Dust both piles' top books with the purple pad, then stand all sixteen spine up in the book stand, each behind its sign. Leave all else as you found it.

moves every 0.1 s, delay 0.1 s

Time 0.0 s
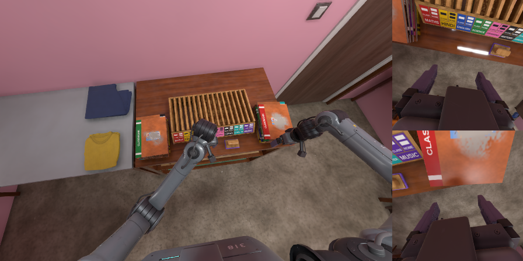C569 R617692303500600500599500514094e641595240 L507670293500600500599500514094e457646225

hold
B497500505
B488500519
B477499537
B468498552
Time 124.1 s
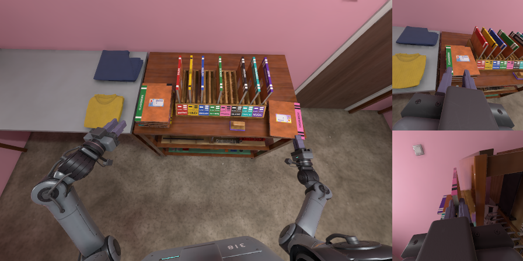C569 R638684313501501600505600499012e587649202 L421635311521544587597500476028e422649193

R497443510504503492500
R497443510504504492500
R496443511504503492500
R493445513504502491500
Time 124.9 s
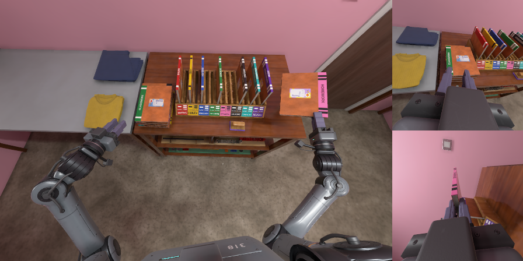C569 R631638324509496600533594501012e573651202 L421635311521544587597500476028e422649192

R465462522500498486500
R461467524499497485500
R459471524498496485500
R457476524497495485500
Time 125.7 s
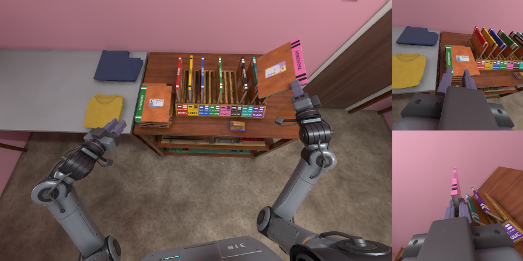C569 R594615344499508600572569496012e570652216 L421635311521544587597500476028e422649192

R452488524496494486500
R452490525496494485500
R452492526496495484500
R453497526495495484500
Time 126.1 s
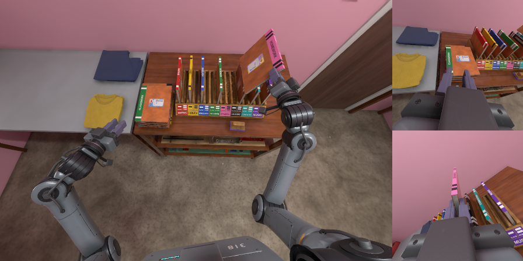C569 R576611354495517598585552496012e566651227 L421635311521544587597500476028e422649192

R455500526495495484500
R460506527496496483500
R465514527496497483500
R474525526496498483500
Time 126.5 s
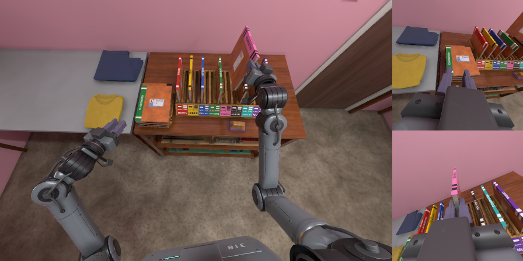C569 R554613367495529596597525498012e567648239 L421635311521544587597500476028e422649192

R482534525497499484500
R492535520498501487500
R499529513499501491500
R502515506500500495500
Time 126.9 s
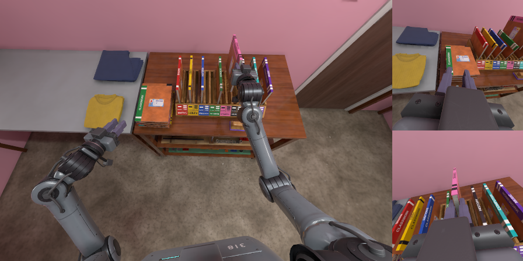C569 R548627377502535594600502497012e574644248 L421635311521544587597500476028e422649192

R501504502
hold
hold
R500508498503501500500
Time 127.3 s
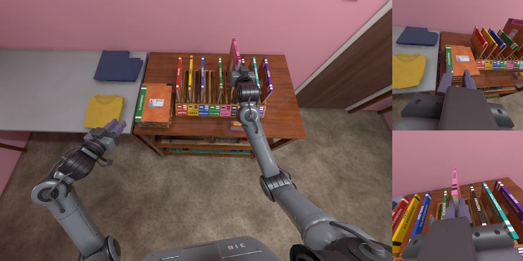C569 R548629378503536593600500497012e575644249 L421635311521544587597500476028e422649192

R500518494505501500500
R500524486510500500500
R500525479514499500500
R500528475515500500500
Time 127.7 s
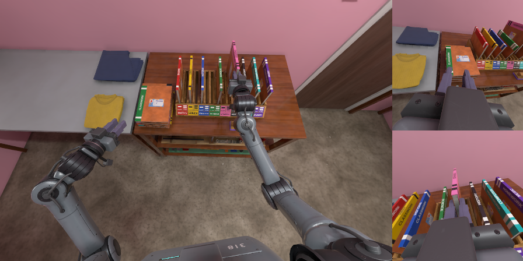C569 R548636375503528596600500497012e576646242 L421635311522544587597500476028e422649192

R499527475514500500500
R498518475509500499500
R499510478504500500500
R500512490500500500500
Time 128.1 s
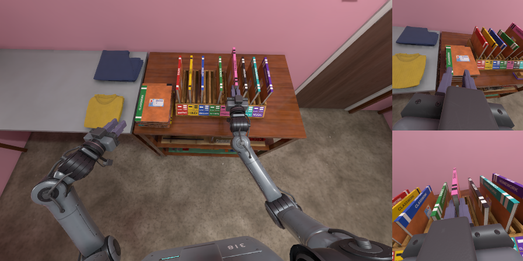C569 R547648363503509600600500497012e579650227 L421635311522544587597500476028e422649193

R500520502498500500500
R500527508495500500500
R500528510495500500500
R500517508
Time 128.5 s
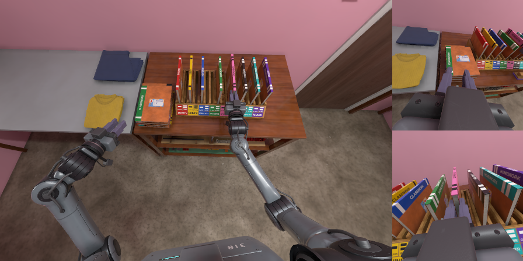C569 R548657363503513599600500497012e578650226 L421635311521544587597500476028e422649192

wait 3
R501500500501500500516
R501500499
hold
R500500498
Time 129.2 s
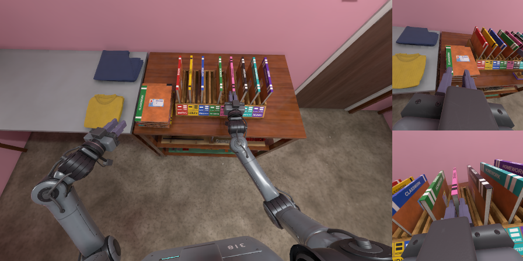C569 R548660365503514599600500497012e578650227 L421635311522544587597500476028e422649192

R500500497
R500500497500500500500
R500499496
R500499494e505500496
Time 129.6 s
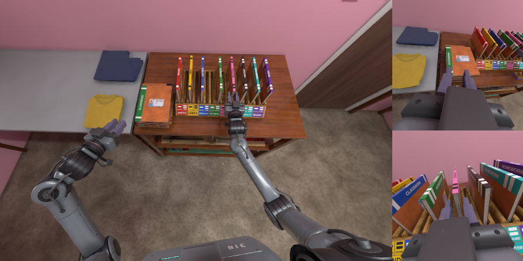C569 R548660364503514599600500497028e578650226 L421635311522544587597500476028e422649192

R499499491
R499498486
R500492474498497500500
R502486463497494499500
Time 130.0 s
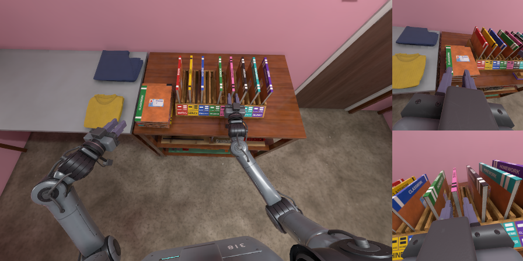C569 R547659359503514599600500497028e580650223 L421635311522544587597500476028e422649192

R505480459495491498500
R505475461493488498500
R506472465493486498500
R506473468493485498500
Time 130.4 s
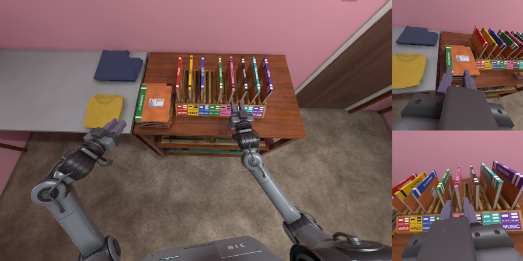C569 R549651343491522597599498510028e595647210 L421635311522544587597500476028e422649193

R506477474492485498500
R506479481492485498500e557460508
R507482489492485498500e554456518
R507486495492486498500e545456523
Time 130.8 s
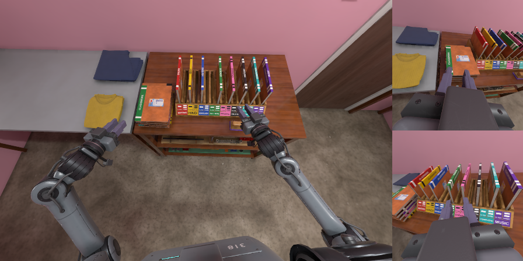C569 R551640331470533590595498532028e619632207 L421635311522544587597500476028e422649193

R507490500493488499500
R506493503494491499500
hold
hold
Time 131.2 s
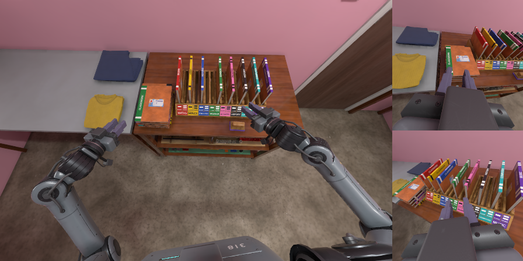C569 R554636329456543579587500549028e634617216 L421635311522544587597500476028e422649192

hold
hold
hold
hold
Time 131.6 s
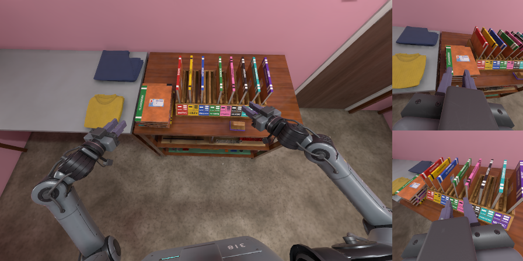C569 R554635330456543578587500549028e634616217 L421635311522544587597500476028e422649192

B500497497
B500487487
B499473473
B499459460
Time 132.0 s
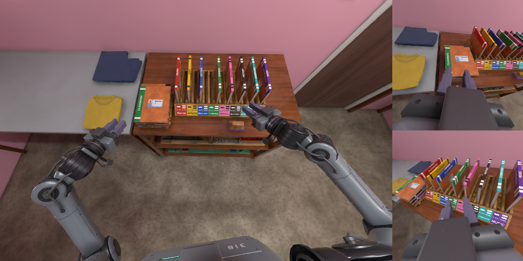C569 R554636330456543579587500549028e636616216 L420635311521544587597500476028e423649193

B498449450
B497443444
B497441442
B497443443
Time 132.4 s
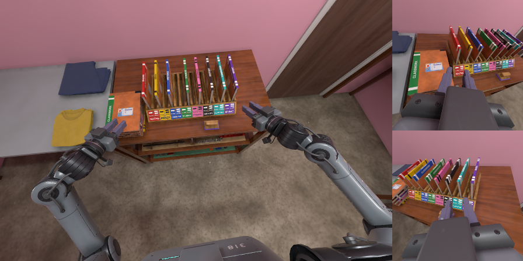C569 R554635330456543579587500549028e634616217 L421635311522543587597500476028e422649192

B497449449
B498458458
B499471471
B499485484
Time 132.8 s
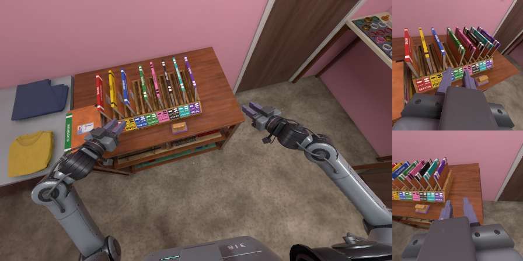C569 R555635330456543578587500549028e634616217 L421636311522544587597500476028e421649192

hold
hold
hold
hold
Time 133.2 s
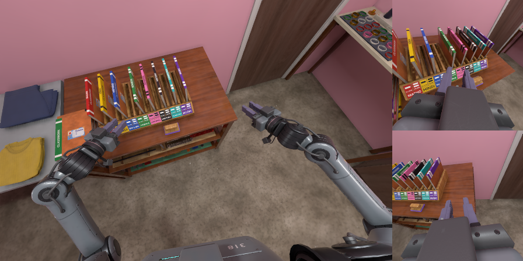C569 R554635330456543578587500549028e634616217 L421635311521544587597500476028e422649192

hold
hold
hold
hold
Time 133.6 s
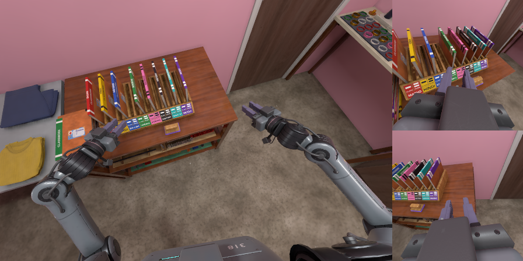C569 R554635330456543579587500549028e634616217 L421635311522544587597500476028e422649192

hold
L493503500500497495500
L485505499500493490500
L480506498500491487500
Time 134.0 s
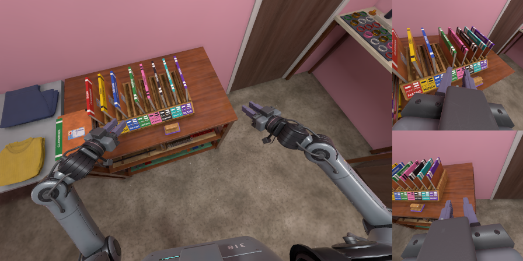C569 R554635330456543579587500549028e634616217 L420636311521543588597497478028e422649192

L478507499500490486500
L478508499500490485500
L478508498500490485500
L477508498500490486500
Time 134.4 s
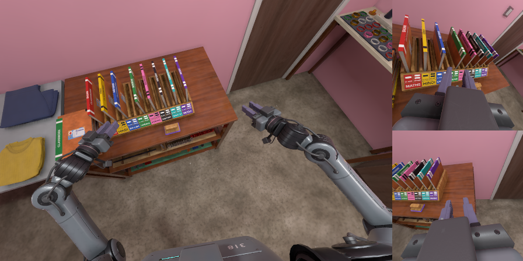C569 R554635330456543579587500549028e634616217 L410639310517539591597476492028e426650190

L477508499499490486500
L476508499499489486500
L475508499500489485500e508502504
L475509498500490485500e507501505
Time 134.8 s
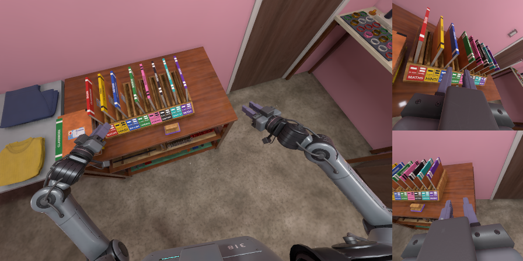C569 R554635330456543579587500549028e634616217 L400643309511537592589455507028e429651189

L474509498500490486500e503501504
L473510498500490486500e502501504
L472511497500490485500
L472511498500490485500
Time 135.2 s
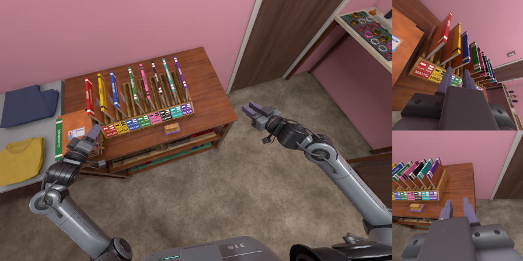C569 R554635330456543579587500549028e634616217 L388647308505535594575436520028e430651191

L470512498500490486500
L468513497500490486500
L466513496500490486500
L463514496501490485500
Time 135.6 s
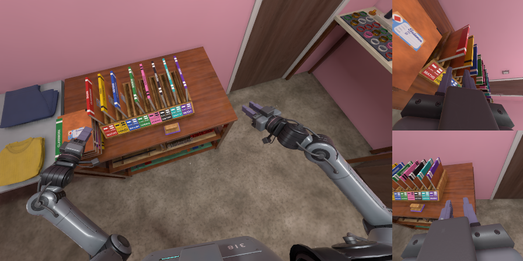C569 R554635330456543579587500549028e634616217 L375652307498534594555421529028e428651194

L462516497501490485500
L461516497501490486500
L461517496500490486500
L464516496500490485500
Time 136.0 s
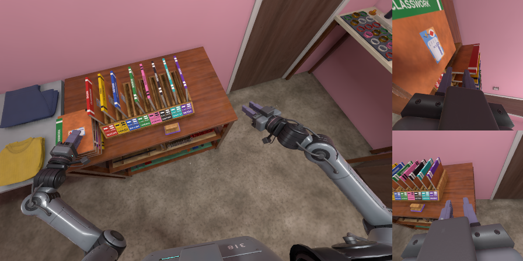C569 R554635330456543579587500549028e634616217 L358659306492534594531411534028e423650198

L469515496500490485500
L479513498500490485500
L489512499500491487500
L497511500500493491500
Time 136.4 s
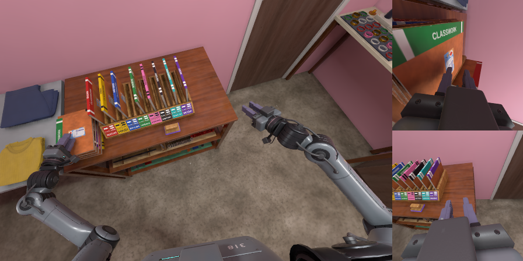C569 R554635330456543579587500549028e634616217 L345665304486536592504407537028e418648202

L499510500500496496500
L500506500500499499500
hold
hold
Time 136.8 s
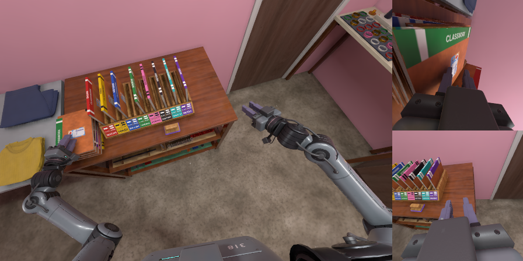C569 R554635330456543579587500549028e634616217 L344668304483536592494407536026e420649203

L503504493
L505504486e508503494
L507504481
L508503480
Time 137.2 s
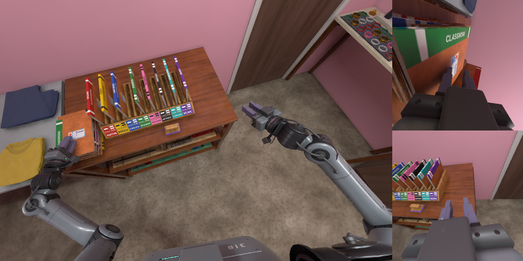C569 R554635330456543579587500549028e634616217 L344668303483536592494407536027e422649202

L507495484
L504488487
L500489480501500500500
L496496469504500501500
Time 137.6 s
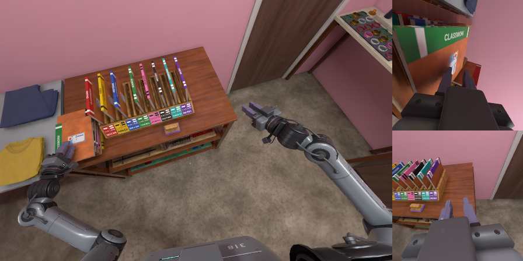C569 R554635330456543579587500549028e634616217 L347666295483537591493407536028e424650198

L495501463504500501500
L495502462504500501500
L495501463505500501500
L495503465506500501500
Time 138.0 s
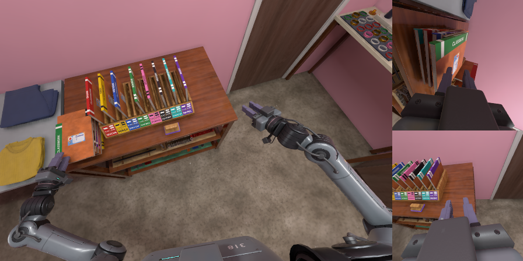C569 R554635330456543579587500549028e634616217 L345665280482532593494405531028e426650189

L495511472510500502500
L496520482515501502500
L497523494518501503500
L496519504517499503500e485496502
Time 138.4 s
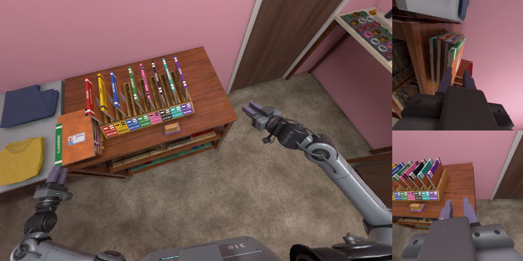C569 R554635330456543579587500549028e634616217 L343670267482516597497401516028e426649183

L494511516510499502500e485497506
L492504522
L493500520
L495500514
